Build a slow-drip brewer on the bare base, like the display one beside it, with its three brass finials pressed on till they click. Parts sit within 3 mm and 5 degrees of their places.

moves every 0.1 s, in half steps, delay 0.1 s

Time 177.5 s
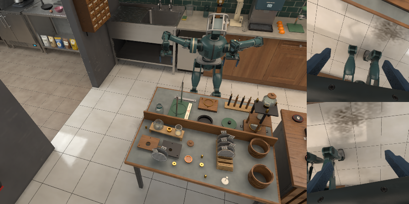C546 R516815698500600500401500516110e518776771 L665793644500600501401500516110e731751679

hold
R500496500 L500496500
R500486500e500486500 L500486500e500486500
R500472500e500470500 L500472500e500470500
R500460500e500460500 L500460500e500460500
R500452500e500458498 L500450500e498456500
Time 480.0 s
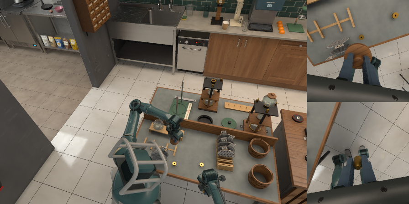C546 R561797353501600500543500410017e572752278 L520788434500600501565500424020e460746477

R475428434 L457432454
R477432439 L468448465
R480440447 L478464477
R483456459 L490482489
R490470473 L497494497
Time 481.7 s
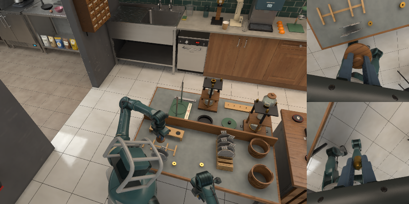C546 R548777344500600500551500414017e565747276 L498773430500600500572500430020e442740477

B478523557
B476525563
B473527568
B471529572
B470531576
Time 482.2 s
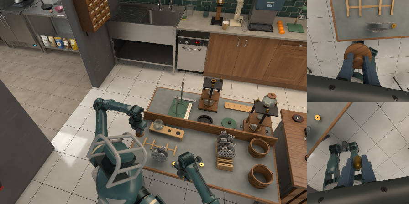C546 R529777369500600500569500427017e561747306 L461773442500600500585500448020e396740474

B469531579
B468532581
B467532582
B467533583
B467532582
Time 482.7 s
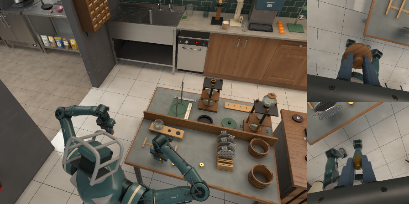C546 R496777394500600500587499451017e545747343 L409773443500600500597500475020e337740454

B468532580
B469531578
B470530575
B472528571
B474526567
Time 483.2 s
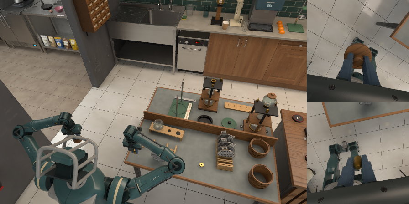C546 R456777407501600500598499479017e519747374 L358773428500600500600500506020e287740418

R502500500500500502500 B476524561
B479522555
B481520548
B484517541
B487514534
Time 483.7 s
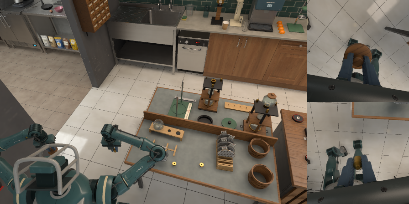C546 R426776409500600500600500502017e494747390 L326773408500600500596499528020e258740382

B491511526
B494507518
B497504509
hold
hold
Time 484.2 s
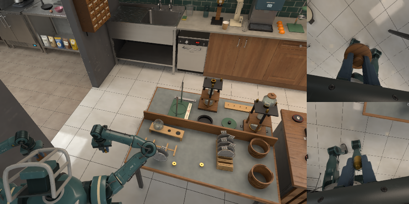C546 R413777409500600500599500511017e483747396 L314773398500600500593500536020e249740366

hold
hold
hold
B501500500
B503501499
B507502498
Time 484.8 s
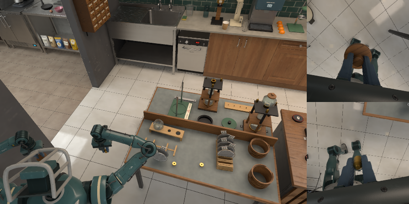C546 R414777409500600500599500511017e483747396 L314773398500600500593500536020e249740367

B511503497
B514503495
B517504494
B521505493
B525506492
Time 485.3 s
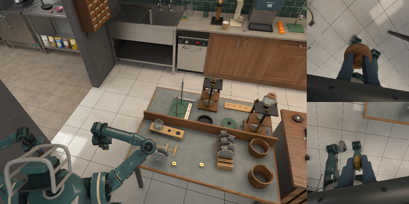C546 R413777414500600500600500509017e482747400 L313773405500600500594500535020e247740375

B529506491
B532507490
B535508489
B537508488
B541509487
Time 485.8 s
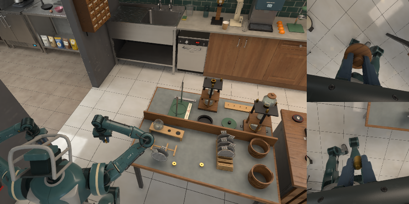C546 R411777428500600500600500506017e480747412 L311773423500600500595500531020e244740395

B544510486
B547511485
B549511485
B552511484
B555512483
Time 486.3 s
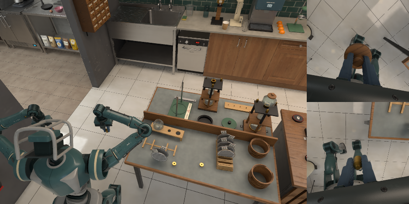C546 R408777450500600500600500500017e476747430 L308773450500600500597500526020e240740425

B558513482
B560513481
B561513480
B563513480
B565514479
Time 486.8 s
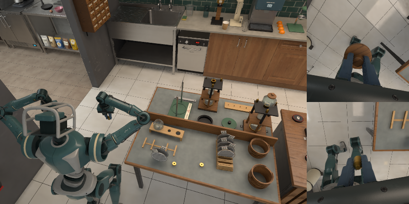C546 R407777478500600500600500493017e474747453 L307773485500600500598500519020e237740465

B567515479
B569515478
B570515478
B571515477
B572515477
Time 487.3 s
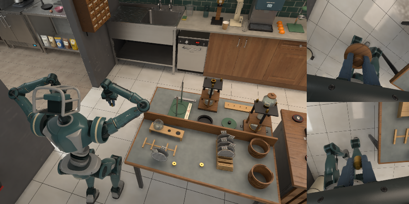C546 R408777511500600500599500485017e472747481 L309773526500600500599500511020e238740512

B573516477
B574516477
B574516477
B574516477
B574516476
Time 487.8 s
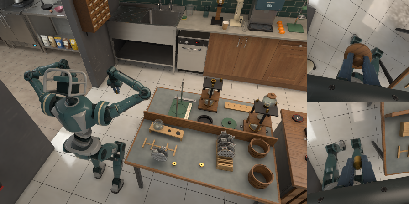C546 R413777550500600500597500476017e474747516 L316773575500600500600500502020e244740572

B574516476
B574516477
B574515477
B573515477
B572515477
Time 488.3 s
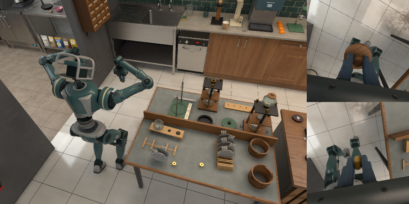C546 R420777581500600500595500468017e478747540 L325773614500600500600500493020e253740613

B571516477
B570515478
B569515478
B568514479
B566514479
